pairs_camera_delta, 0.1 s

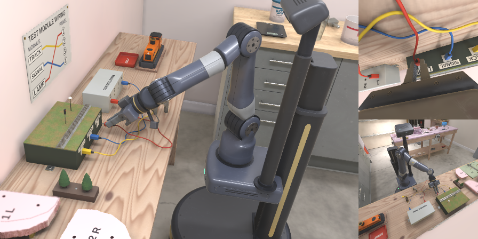R -234 9 1274, -80 45 41, -14 53 -84, 12. Base. Camera 771, 10 -84 -54

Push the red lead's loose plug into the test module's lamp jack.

position x=+0 y=+0 z=-3 rotation rx=+0.0 ry=+0.0 rz=+0.0 grip=-12 | base forward=+0 left=+0 turn_left=+0.0
